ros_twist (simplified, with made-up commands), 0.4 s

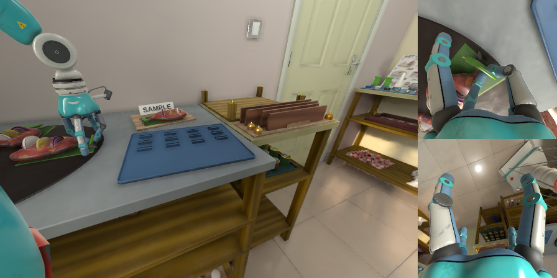R 301 -379 313, 0 0 -100, 0 100 0, 126, tips 0 -73 123, 72 0 123, 0 72 123, -72 0 123. L 232 564 23, 1 1 -100, 89 -45 1, 6, tips 0 9 123, 76 0 122, 0 -10 123, -75 0 122. Base. Head 40 27. Camera 147 59 221, 68 57 -45, 64 -77 0

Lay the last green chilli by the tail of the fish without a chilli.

right_twist: {linear: {x: 0.000, y: 0.000, z: 0.000}, angular: {x: 0.00, y: 0.00, z: 0.00}}
right_gripper: {position: 0.126}
right_thumb: {thumb_x: 0.000, thumb_y: 0.000, thumb_z: 0.000}
right_index: {index_x: 0.000, index_y: 0.000, index_z: 0.000}
right_middle: {middle_x: 0.000, middle_y: 0.000, middle_z: 0.000}
right_ring: {ring_x: 0.000, ring_y: 0.000, ring_z: 0.000}
left_twist: {linear: {x: -0.009, y: 0.006, z: 0.062}, angular: {x: -0.01, y: 0.02, z: -0.03}}
left_gripper: {position: 0.014}
left_thumb: {thumb_x: 0.000, thumb_y: 0.014, thumb_z: 0.003}
left_index: {index_x: 0.000, index_y: 0.000, index_z: 0.000}
left_middle: {middle_x: 0.000, middle_y: -0.016, middle_z: 0.005}
left_ring: {ring_x: -0.002, ring_y: 0.000, ring_z: 0.000}
cmd_vel: {linear: {x: 0.000, y: 0.000}, angular: {z: 0.000}}
head: {pan: 0.00, tilt: 0.00}
